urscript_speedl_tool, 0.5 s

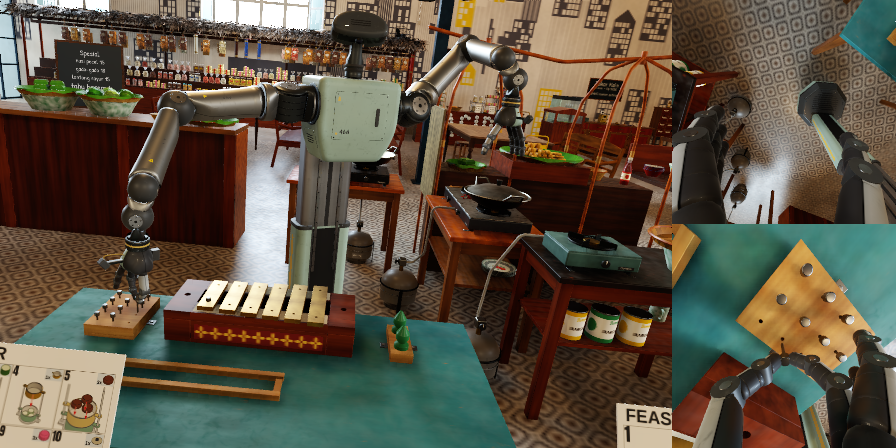R -484 627 1159, -7 100 6, -71 -9 70, 5, tips 0 -11 144, 23 83 143, 0 12 146, -23 84 142. L 590 212 1628, 0 100 0, -91 0 -42, 126, tips 0 76 145, 23 -74 147, 0 -74 147, -23 -74 147. Base. Camera 1517, 3 31 95, 100 -9 0

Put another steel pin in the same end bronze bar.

speedl(in_tool([-0.159, -0.056, -0.120, 0.00, 0.00, 0.00]), a=5) # right
rq_move(255) # right
set_thumb([0.000, 0.000, 0.000]) # right
set_index([0.000, -0.010, 0.005]) # right
set_middle([0.000, 0.000, 0.000]) # right
set_ring([0.000, -0.005, 0.002]) # right
speedl(in_tool([0.000, 0.000, 0.000, 0.00, 0.00, 0.00]), a=5) # left
rq_move(0) # left
set_thumb([0.000, 0.000, 0.000]) # left
set_index([0.000, 0.000, 0.000]) # left
set_middle([0.000, 0.000, 0.000]) # left
set_ring([0.000, 0.000, 0.000]) # left
set_base([0.000, 0.000, 0.000])
